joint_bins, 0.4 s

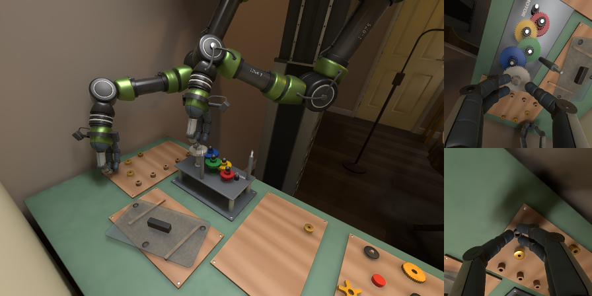R joints 16 23 64 35 -67 115, 636 -321 31, 0 -1 -100, -76 -65 0, 4, tips 0 -15 145, 12 6 146, -12 6 145. L joints -45 14 98 -35 -92 -123, 470 -87 158, -2 -1 -100, 94 33 -2, 23, tips 0 20 145, 12 -20 147, -12 -20 147. Torso joints 728. Base. Camera 853 271 459, -69 -49 -53, -61 79 6

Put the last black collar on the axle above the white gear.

105 95 203 108 104 177 0 128 127 129 128 126 127 128 128 128 158 124 147 143 134 91 53 128 130 128 128 128 128 128 128 128 128 128 128 128
